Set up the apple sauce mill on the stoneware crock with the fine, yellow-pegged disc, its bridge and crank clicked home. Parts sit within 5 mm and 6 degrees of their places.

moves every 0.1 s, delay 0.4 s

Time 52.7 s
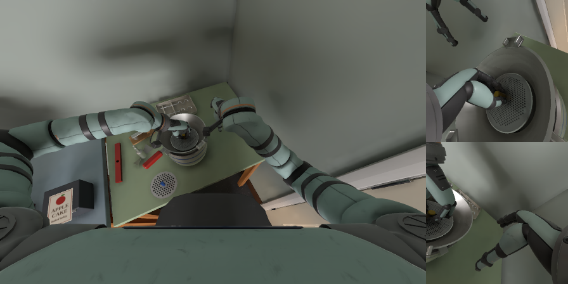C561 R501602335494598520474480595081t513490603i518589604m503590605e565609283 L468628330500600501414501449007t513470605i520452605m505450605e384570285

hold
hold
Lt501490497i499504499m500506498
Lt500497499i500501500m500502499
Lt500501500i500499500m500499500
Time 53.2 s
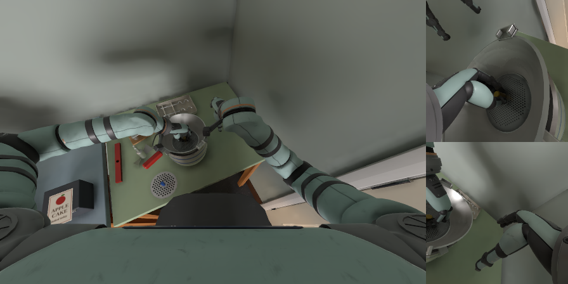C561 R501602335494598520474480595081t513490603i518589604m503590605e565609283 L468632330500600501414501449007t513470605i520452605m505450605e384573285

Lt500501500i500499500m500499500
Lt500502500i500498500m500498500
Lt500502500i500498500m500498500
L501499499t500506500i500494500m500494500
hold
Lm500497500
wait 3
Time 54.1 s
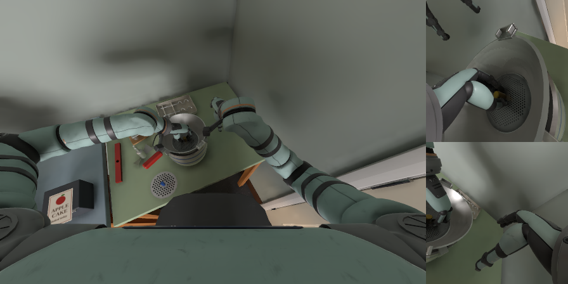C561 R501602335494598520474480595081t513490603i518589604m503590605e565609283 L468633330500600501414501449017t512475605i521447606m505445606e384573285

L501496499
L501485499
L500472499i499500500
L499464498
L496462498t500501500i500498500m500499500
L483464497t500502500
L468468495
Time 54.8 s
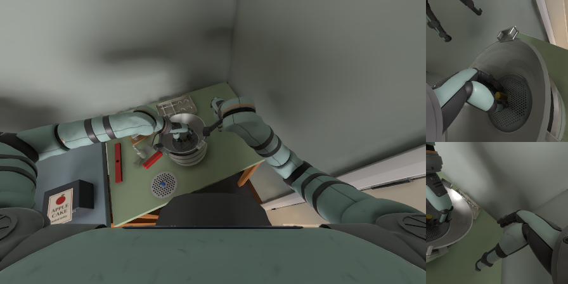C561 R501602335494598520474480595081t513490603i518589604m503590605e565609283 L468630330500600501414501450022t512478605i521444606m505443606e384572285

L457479493
L450489492
L448496492499501501500
L448501492
L450509492
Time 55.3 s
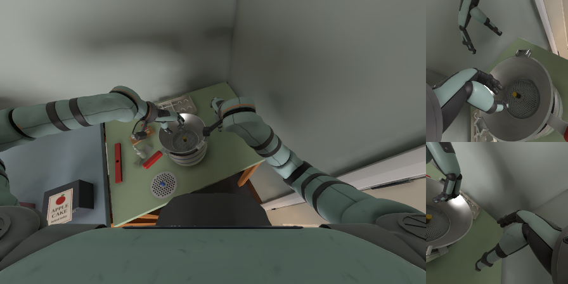C561 R501602335494598520474480595081t513490603i518589604m503590605e565609283 L460612329500600502414501449025t512479605i520442606m505442606e376557281

L453517493
L458528494
L465534495
L476531496
L486523497
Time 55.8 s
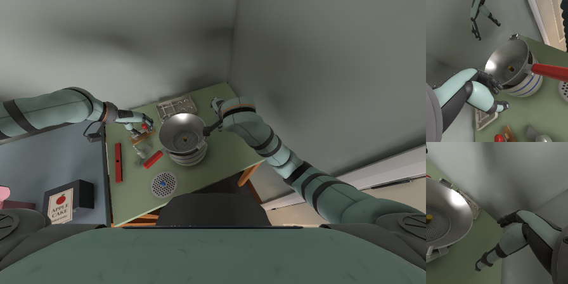C561 R502602335494598520474480594081t513490603i518589604m503590605e565609283 L432611325500600501413500450025t512480605i520442606m505442606e367544262

L494512498
L498504498
hold
hold
L501498499499500500500
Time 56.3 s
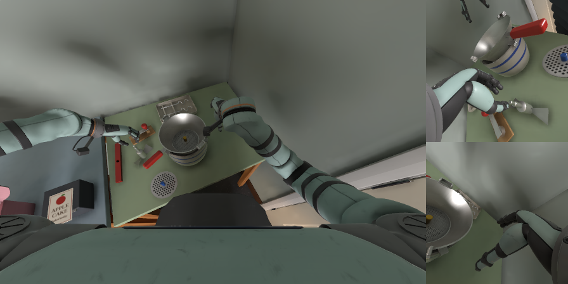C561 R502602335495598520474480595081t513490603i518589604m503590605e566609283 L415627323500600501413500450025t512480605i520442606m505442606e366548256

hold
hold
hold
hold
L502498499
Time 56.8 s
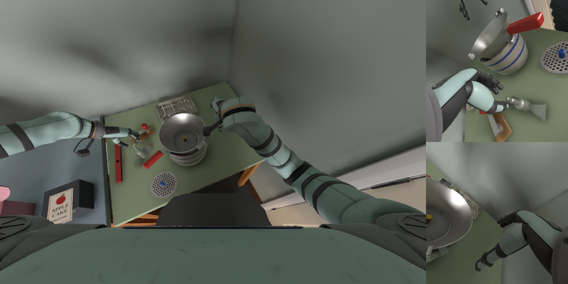C561 R502602335494598520474480595081t513490603i518589604m503590605e565609283 L414629323500600500413500450025t512480605i520442606m505442606e365549256

hold
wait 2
L501507499e501503504
L501515499
L501519499501500500500
L500520499
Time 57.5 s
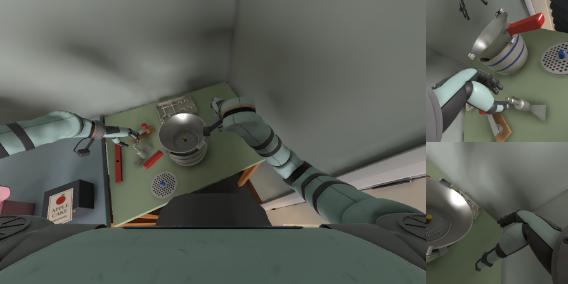C561 R502602335494598520474480595081t513490603i518589604m503590605e565609283 L414628323500600500413500450025t512480605i520442606m505442606e365549256

L500518499
L501515499
L501508498
hold
L501498499
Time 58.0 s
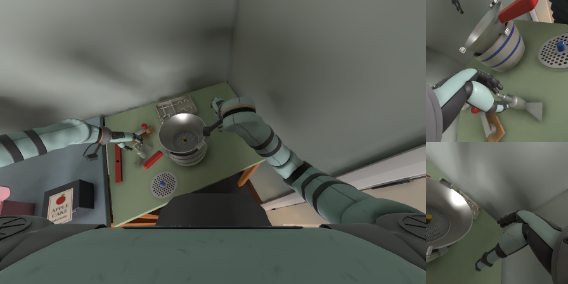C561 R502602335495598520474480595081t513490603i518589604m503590605e565609283 L414638323500600500413500450025t512480605i520442606m505442606e366554258

Lt501495500i500504500m500504500
Lt501493500i500506500m500506500
Li500506500
Lt500494500i500507500m500506500
Lt500495500i500506500m500506500
Lt500494500i500507500m500506500
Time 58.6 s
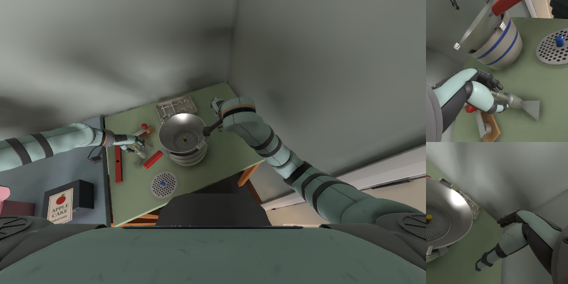C561 R502602335494598520474480595081t513490603i518589604m503590605e565609283 L414642323500600500413500450024t512479605i520442606m505442606e367557258

Lt500500499i499507499m500506499
Lt500497499i499504499m500502499
Lt500492498m500503498
Lt501487496i499502498m500504497
Lt501489497i499502499m500504498
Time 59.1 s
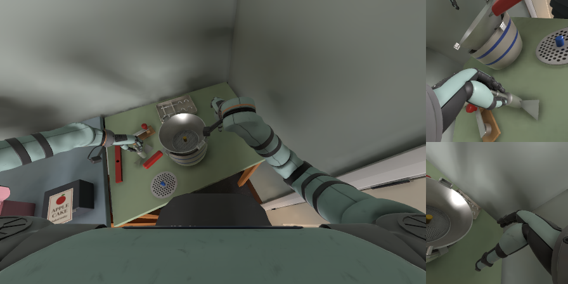C561 R502602335494598520474480595081t513490603i518589604m503590605e565609283 L414642323500600500413500450007t513471605i521452606m505451606e367557258

Lt501491497i499503499
Li499504499m499505498
Li499505498
hold
L501496499t500491497
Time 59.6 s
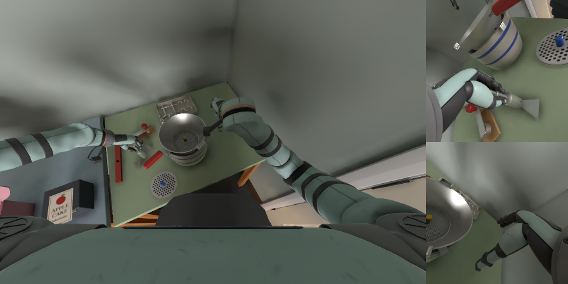C561 R502602335495598520474480595081t513490603i518589604m503590605e565609283 L414642323500600500413500450005t513470605i520453605m506452606e367557258

L501484499
L501469499
L501458499
L501451499t501490497
L501446499t501489496i499505498m500506497
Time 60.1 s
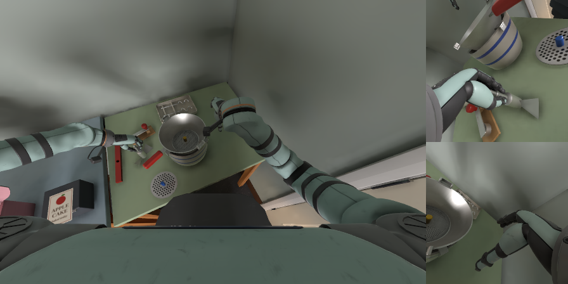C561 R502602335495598520474480595081t513490603i518589604m503590605e565609283 L414641323500600500413500450005t513470605i520453605m505452606e367557258

L502444499
L506444500
L513446501
L526455502
L540467504
